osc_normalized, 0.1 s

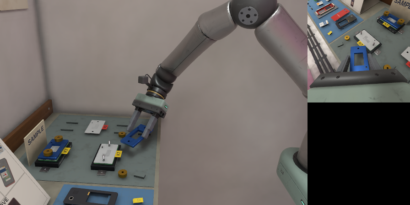R 590 -93 934, 38 57 -73, 81 -58 -3, 55. Base. Camera 523 627 1337, 2 -92 -38, -100 -4 4

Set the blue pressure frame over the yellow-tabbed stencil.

[0.011, 0.035, 0.004, 0.042, -0.032, 0.165, 0.18, 0.000, 0.000, 0.000]
